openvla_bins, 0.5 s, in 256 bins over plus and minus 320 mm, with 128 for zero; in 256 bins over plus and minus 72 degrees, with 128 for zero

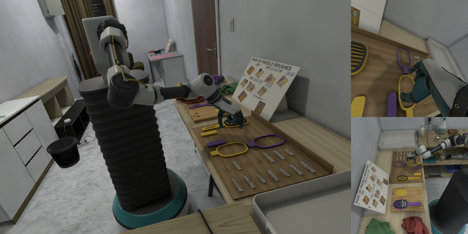R 240 37 841, 14 89 43, 94 1 -33, 42, tips 15 7 124, 15 86 125, 7 43 74, -10 41 66, -21 39 60. Base. Camera 525, -14 -89 -42

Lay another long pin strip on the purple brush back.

128 154 75 137 189 157 113 128 128 128 128 128 128 128 128 128 128 128 128 128 128 128 128 128 128
